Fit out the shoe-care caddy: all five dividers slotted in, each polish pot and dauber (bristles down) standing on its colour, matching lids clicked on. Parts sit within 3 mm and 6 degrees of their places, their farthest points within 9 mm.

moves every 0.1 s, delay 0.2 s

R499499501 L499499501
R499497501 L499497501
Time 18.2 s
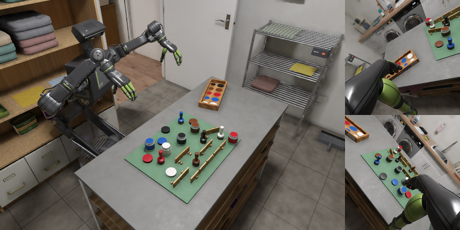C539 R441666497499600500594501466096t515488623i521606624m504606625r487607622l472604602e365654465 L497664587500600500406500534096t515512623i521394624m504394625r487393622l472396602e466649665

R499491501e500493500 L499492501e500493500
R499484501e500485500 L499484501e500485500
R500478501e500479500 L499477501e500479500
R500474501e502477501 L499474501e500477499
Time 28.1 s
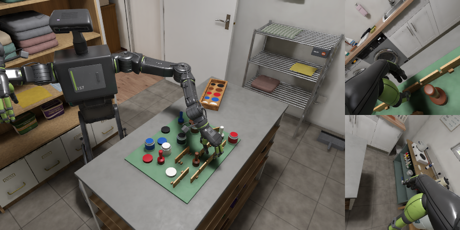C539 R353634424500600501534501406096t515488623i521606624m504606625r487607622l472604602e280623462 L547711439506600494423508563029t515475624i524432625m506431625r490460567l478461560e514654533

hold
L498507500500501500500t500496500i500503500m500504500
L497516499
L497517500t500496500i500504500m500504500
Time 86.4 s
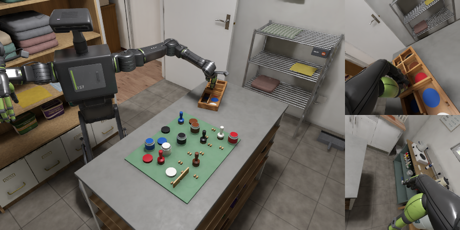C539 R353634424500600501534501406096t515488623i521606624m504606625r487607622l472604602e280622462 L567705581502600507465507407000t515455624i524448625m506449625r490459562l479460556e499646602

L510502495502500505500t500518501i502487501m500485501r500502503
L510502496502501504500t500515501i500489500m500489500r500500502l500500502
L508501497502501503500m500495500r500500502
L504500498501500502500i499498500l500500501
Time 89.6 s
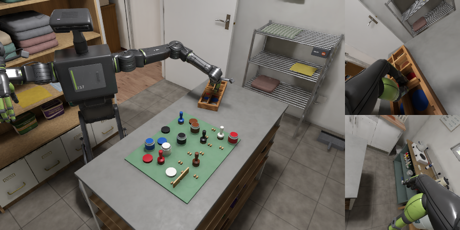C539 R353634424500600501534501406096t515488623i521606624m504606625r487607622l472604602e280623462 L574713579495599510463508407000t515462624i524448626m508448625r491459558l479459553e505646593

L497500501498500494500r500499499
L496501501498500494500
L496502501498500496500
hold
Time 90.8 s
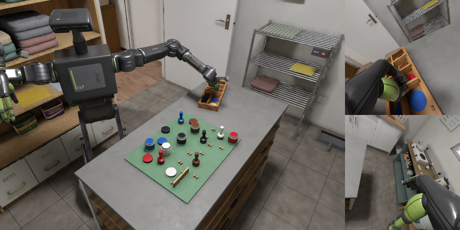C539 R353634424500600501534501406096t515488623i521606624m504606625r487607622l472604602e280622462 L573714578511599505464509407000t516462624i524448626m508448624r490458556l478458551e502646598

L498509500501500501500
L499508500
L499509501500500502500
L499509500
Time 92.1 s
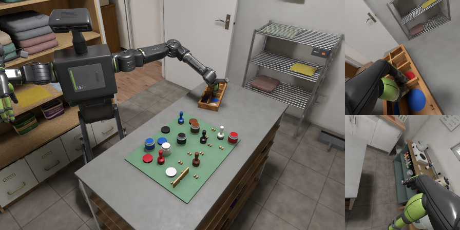C539 R353634424500600501534501406096t515488623i521606624m504606625r487607622l472604602e280623462 L573717579509599506464508407000t517463624i527448626m508448625r490458556l478458551e502646598

L498484498t499514500i499485498m500484500r500502503l501502503e498499503
L498470496501501500500i501479497m499486501r500502506l500502505e497500505
L498460491501503500500t500507500i499482497m499491501r500501505l500501504
L497462477500507501500i500493499m499498500r500500503l500501505
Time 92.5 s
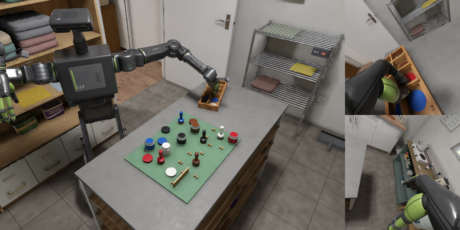C539 R353634424500600501534501406096t515488623i521606624m504606625r487607622l472604602e280622462 L573714578509599506464508407011t515469624i524444627m508441625r490458557l479459551e502647599

L496470462500512502500t500498500i500501501r500500502
R499500499 L495481451501515502500i500504501r500500502l501501504
L494491446501516502500r500500502
L492496445501517502500r500500502
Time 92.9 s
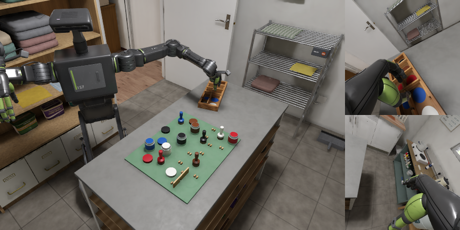C539 R353634424500600501534501406096t515488623i521606624m504606625r487607622l472604602e280623462 L572699569508600505454508412030t515476624i524429625m507432625r490460562l478461557e502646598

L491498446501517501500r500500502
L490499446501517501500r500500502
L489499446501517502500
L488499447501517502500
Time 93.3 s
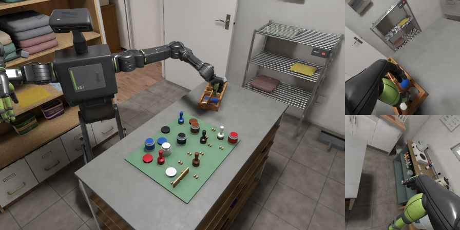C539 R353634424500600501534501406096t515488623i521606624m504606625r487607622l472604602e280623462 L569696545507600505433508426029t515475624i523431625m507432625r490460565l479461560e507645589

L487499447501517501500
L486499447501516501500
L484499448502516501500
L483499448502517501500
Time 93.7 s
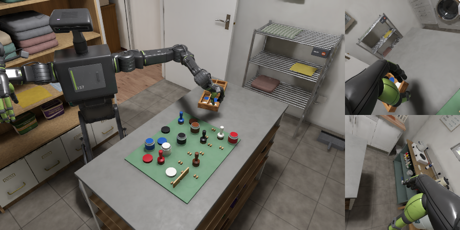C539 R353634424500600501534501406096t515488623i521606624m504606625r487607622l472604602e280623462 L564697522506600506417508446029t515475624i523431625m507432625r490460566l479461560e512646578

L483498449501517501500e507500469
L482498449501517500500e505498469
L481499449501517500500e504498467
L479499450502517500500e502501466
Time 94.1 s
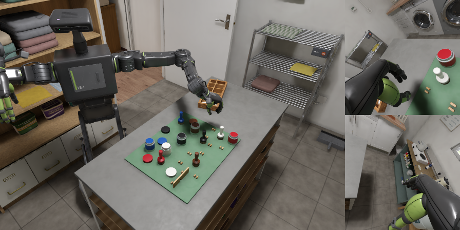C539 R353634423500600501534501406096t515488623i521606624m504606625r487607622l472604602e280622462 L557697499506600507405508468029t515475624i523432625m507432625r490460566l479461560e516647564

L478498451502516500500e501500466
L477498451501517500500
L477499451501517500500
L476499452502517500500
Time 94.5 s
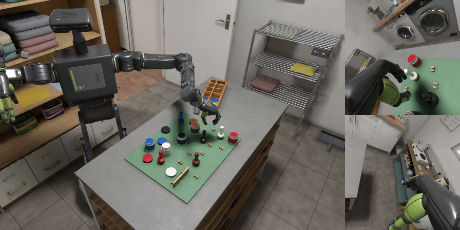C539 R353635423500600501534501406096t515488623i521606624m504606625r487607622l472604602e279623462 L548697477508599509401508494029t515475624i523432625m507432625r490460566l479461560e517647548

L475499452502517500500
L474499452501517500500
L473500453501516499500e490497465
L472501455502516499500
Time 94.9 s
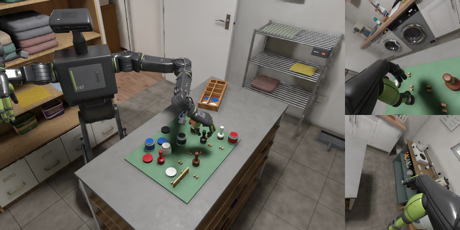C539 R353634423500600501534501406096t515488623i521606624m504606625r487607622l472604602e280623462 L538696455510599510402508520029t515475624i523431625m507432625r490460566l479461560e514647533

L471502455502517499500
L470507456501517499500
L471511458501516499500
L475516464501514499500
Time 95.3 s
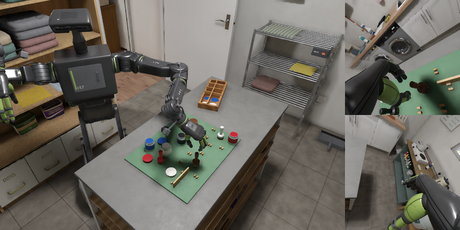C539 R353634423500600501534501406096t515488623i521606624m504606625r487607622l472604602e279623462 L526697434513599510410508544029t515475624i523432625m507432625r490460566l479461560e509647518

L479521471500511499500
L486522482500507499500
L493520492500504500500e493507492
L498513498499502500500
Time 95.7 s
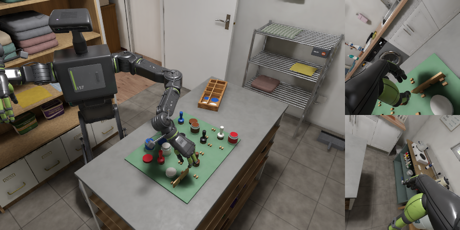C539 R353634423500600501534501406096t515488623i521606624m504606625r487607622l472604602e279623462 L515705418517598509422508562029t515475624i523432625m507432625r490460566l479461560e501651505

L499507500
hold
hold
hold
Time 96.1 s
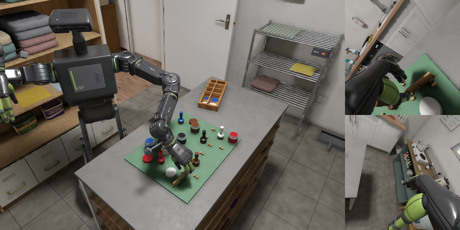C539 R353634423500600501534501406096t515488623i521606624m504606625r487607622l472604602e279623463 L513711415517598508424508565029t515475624i523432625m507432625r490460566l479461560e500653503

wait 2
L501499503
hold
L501499502
hold
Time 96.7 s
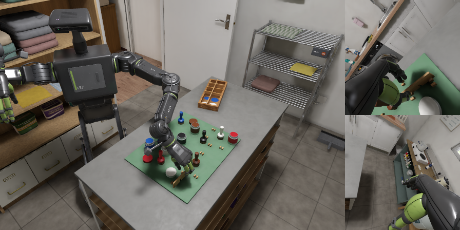C539 R353634423500600501534501406096t515488623i521606624m504606625r487607622l472604602e279623463 L513711415517598508424508565029t515475624i523432625m507432625r490460566l479461560e500653503

hold
L499506501500499500500t500495500i500504500m500505500
L498514502
L499515502t500495500i500505500
L500511501t500495500i500505500m500505500
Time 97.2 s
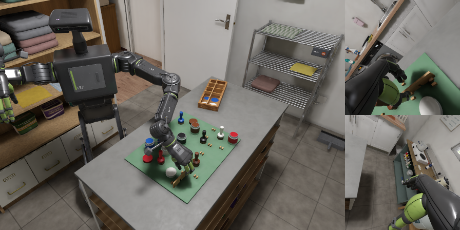C539 R353634423500600501534501406096t515488623i521606624m504606625r487607622l472604602e279623463 L513713415517598508424508564027t515474624i523432625m507433625r490460566l479461560e500654503

L500505501t500496500i500505500m500505500
Lt500496500i500505500
Lt500495500i500505500m500505500
Li500505500m500505500
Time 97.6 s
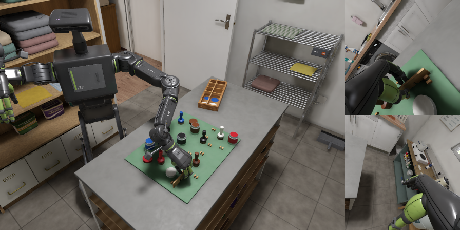C539 R353634423500600501534501406096t515488623i521606624m504606625r487607622l472604602e279623463 L512718415517598508424508564014t515468624i524439625m507439625r490460566l479461560e499656503

Lt500495500i500505500m500505500
Lt500495500i500505500m500505500
Lt499500500i500505500m499500500
Lt501486495i499506497m499506497r500500499l500499499
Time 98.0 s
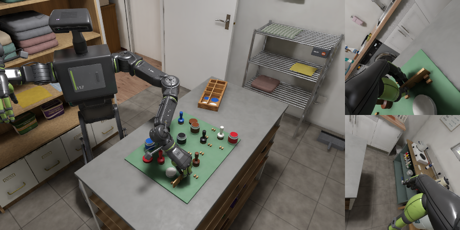C539 R353634423500600501534501406096t515488623i521606624m504606625r487607622l472604602e279623463 L512718416517598508424508564004t515464625i524444626m507445625r490460566l479461560e499656503

L500500501t503472487i497512494m498512493r500500497l500500498
Lt505462478i495517490m499518489l501500497
Lt505464480r500500497l501500497
Li494518491m500518489r500500497
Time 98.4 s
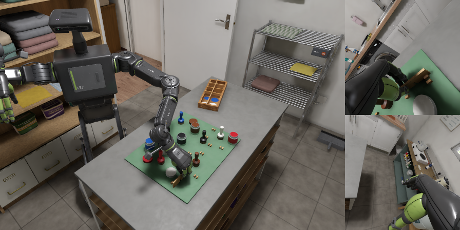C539 R353634423500600501534501406096t515488623i521606624m504606625r487607622l472604602e279623463 L512718416517598508424508564000t515461624i524446625m506446625r490460565l479461559e499656503

Lr500500497l501500497
Lr500500497
L500497501
L500489501i493519491r500499497l500500498
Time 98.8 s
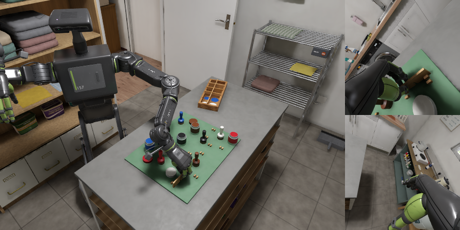C539 R353634423500600501534501406096t515488623i521606624m504606625r487607622l472604602e279623463 L512718416517598508424508564000t515460624i526446625m506446625r490460561l479461556e499656503

L500479501
L501468503
L502459507500501500500t506465481r499499498l500499499e507480506
L505456517500504500500e514478517
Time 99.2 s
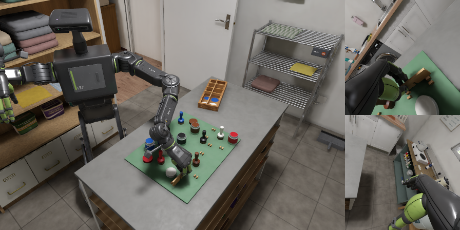C539 R353634423500600501534501406096t515488623i521606624m504606625r487607622l472604602e279623463 L512714416517598508424508564000t515460624i526447625m506446625r491459558l479461553e499655503

L510458528500506501500e521481531
L514469539500509501500e524488544
L516481547500511501500i492519490m498518490r500498499l500499499e525494555
L518491551500512501500e521499558
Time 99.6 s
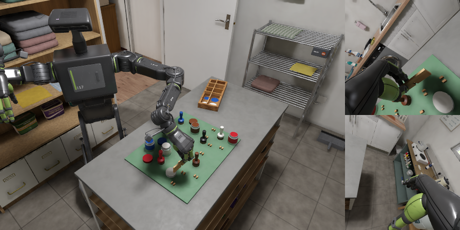C539 R353634423500600501534501406096t515488623i521606624m504606625r487607622l472604602e279622463 L515696422518598507427508568000t516461624i527447625m506446625r490459557l479460552e506646512

L519496552499512501500e516499561
L518500552500512501500
L517498551500512501500
L517499552500512501500
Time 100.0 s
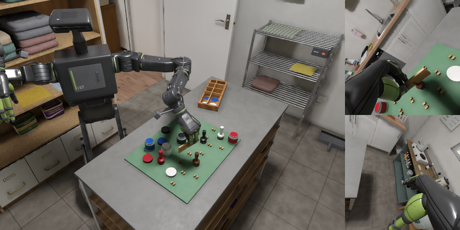C539 R353634424500600501534501406096t515488623i521606624m504606625r487607622l472604602e279623463 L523691443518598503440508579000t516460624i525447625m507446625r490457556l478459551e515645538

L517499552500512501500
L518499552500512501500
L518499551500512501500
L517499551500512501500
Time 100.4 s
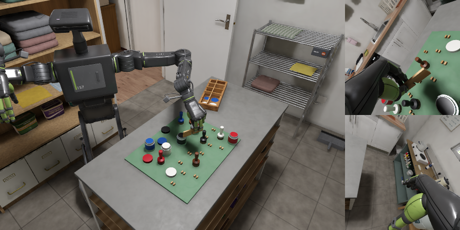C539 R353634424500600501534501406096t515488623i521606624m504606625r487607622l472604602e279622462 L531691465517599500455508589000t516460624i525447625m507446625r490457556l478459551e516646565

L517499551500512501500
L518499552500512501500e479504540
L518499552501513501500e480508533
L517499551501513501500
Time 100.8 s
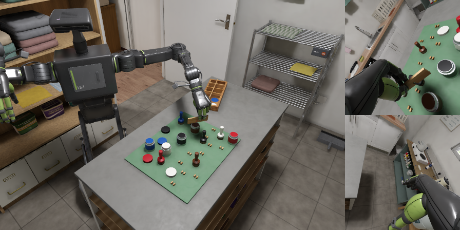C539 R353634424500600501534501406096t515488623i521606624m504606625r487607622l472604602e280622462 L539691487515599496472508596000t516460624i525447625m507446625r490457556l478459551e509646587

L517499550500513501500
L517500551500513501500
L517499551501512500500
L517499550501512500500
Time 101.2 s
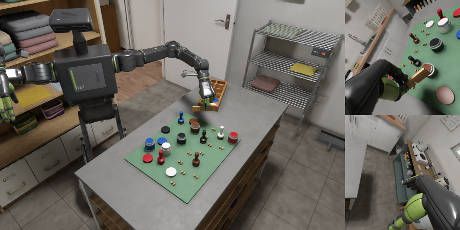C539 R353634424500600501534501406096t515488623i521606624m504606625r487607622l472604602e280623462 L547692510513599494490507599000t516460624i525447625m507446625r490457556l478459551e500649600

L517500550501513501500
L517502550501513501500
L518504550501512500500i494521489m498518489l500499500
L517507549501512500500
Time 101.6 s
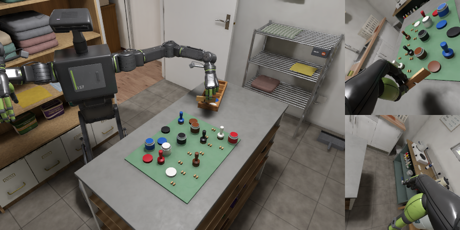C539 R353634424500600501534501406096t515488623i521606624m504606625r487607622l472604602e280623462 L555692532511599492508507599000t516460624i525447625m507446625r490457556l478459551e496651605

L516511547501512501500
L514516541501511501500
L512521534501508500500
L508522522501505500500
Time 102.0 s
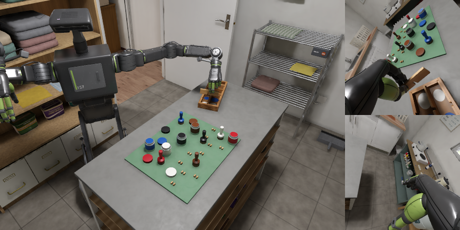C539 R353634424500600501534501406096t515488623i521606624m504606625r487607622l472604602e280623462 L563695554508599490526507596000t516461624i523446625m506447625r490457556l478458551e498652602

L504519511501503500500
L501513504
L499507501
hold
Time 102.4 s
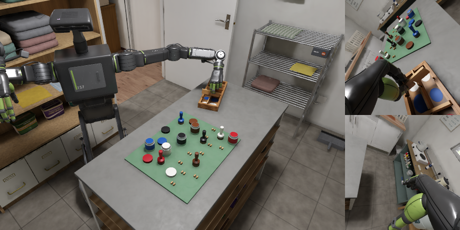C539 R353634424500600501534501406096t515488623i521606624m504606625r487607622l472604602e279623462 L567705564506599490535507593000t516461624i523446625m506447625r490457556l478458551e503653597

L499499500i496520490
hold
hold
hold
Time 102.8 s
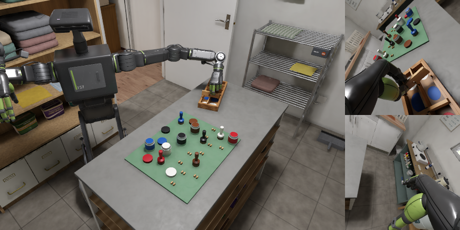C539 R353634424500600501534501406096t515488623i521606624m504606625r487607622l472604602e279623462 L567707564506599491535507593000t516461624i523446625m506447625r490457556l478458551e503653596

hold
L498499499
L498499498
hold
hold
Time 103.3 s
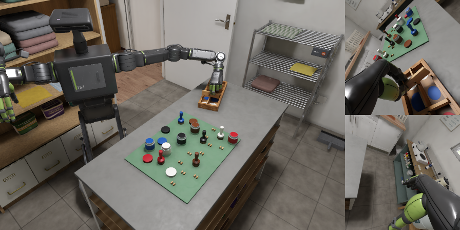C539 R353634424500600501534501406096t515488623i521606624m504606625r487607622l472604602e279623462 L567707564506599491535507593000t516461624i524447625m506447625r490457556l478458551e503653596

L500501498501503500500
L502502497502506500500
L501505497
L500507499
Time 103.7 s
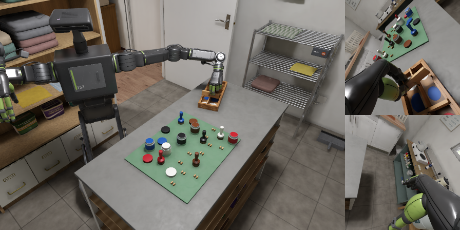C539 R353634424500600501534501406096t515488623i521606624m504606625r487607622l472604602e279623462 L567707564506599491536506593000t516461624i524447625m506447625r490457556l478458551e503653596

L499507500t504465481i495521489
L499505500
L501503500
L503502498500500499500
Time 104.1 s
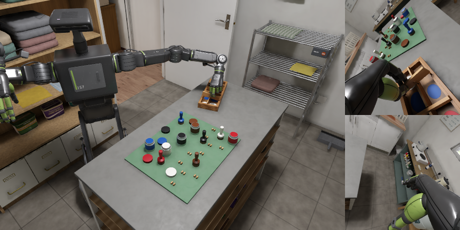C539 R353634424500600501534501406096t515488623i521606624m504606625r487607622l472604602e279623462 L568710563506600492540505592000t516461624i524447625m506447625r490457556l478458551e505653593

L501503499499500497500i497520490
L499504500498500494500
L497504501497500493500
L497503501498500495500
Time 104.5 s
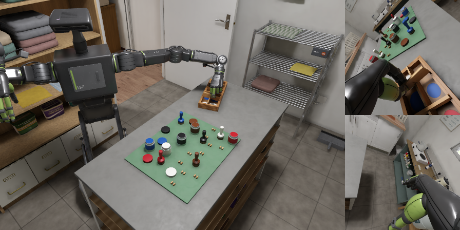C539 R353634424500600501534501406096t515488623i521606624m504606625r487607622l472604602e280623462 L568711563508599491540505592000t516461624i522447625m506447625r490457556l478458551e505653592

L498502500
L498502500500500499500
hold
Lt503466481
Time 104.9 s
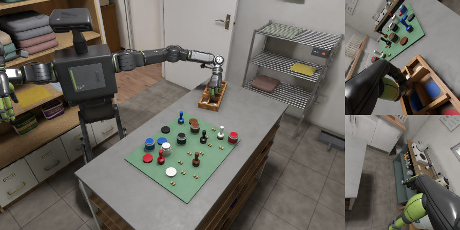C539 R353634424500600501534501406096t515488623i521606624m504606625r487607622l472604602e280623462 L568712563514598489540505591000t516461624i522447625m506447625r490457556l478458551e502655597

L499502500500501500500
L499504500499503502500
L499506501497505502500
L499507500498505502500
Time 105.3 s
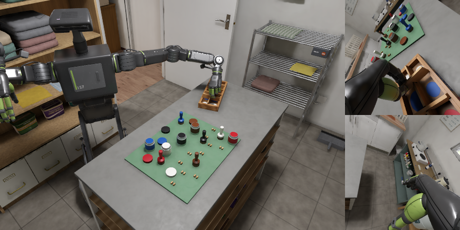C539 R353634424500600501534501406096t515488623i521606624m504606625r487607622l472604602e280623462 L568712563515598488541505591000t515460624i522446625m506447625r490457556l478458551e502655598

L498507500
L498508500
L498509500500500501500
L499508500
